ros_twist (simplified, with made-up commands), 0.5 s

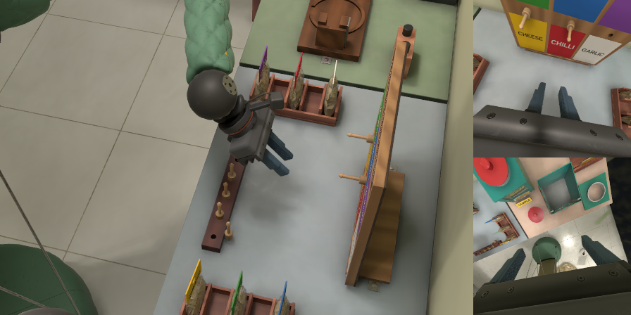R 694 -257 1227, 0 0 -100, 0 -100 0, 110. L 654 369 876, 64 12 -76, 19 -98 0, 27. Base. Camera 901 -349 1950, -25 52 -81, 90 43 -1

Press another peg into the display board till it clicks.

right_twist: {linear: {x: 0.000, y: 0.000, z: 0.000}, angular: {x: 0.00, y: 0.00, z: 0.00}}
right_gripper: {position: 0.110}
left_twist: {linear: {x: -0.105, y: -0.004, z: -0.027}, angular: {x: -0.13, y: 0.73, z: -0.01}}
left_gripper: {position: 0.027}
cmd_vel: {linear: {x: 0.000, y: 0.000}, angular: {z: 0.000}}
